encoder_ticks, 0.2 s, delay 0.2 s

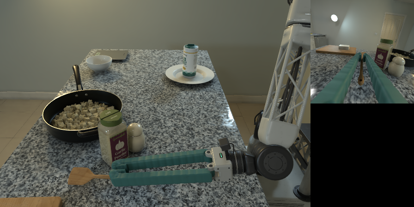R joints -65 16 132 75 -69 149, 701 490 64, 98 -2 -18, -2 -100 0, 8. Torso joints 172. Camera 576 1020 608, 4 -86 -51, -100 -4 0
1313,2233,3551,2897,1265,3742,8,172

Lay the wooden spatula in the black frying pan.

1368,2200,3491,2882,1321,3657,9,172
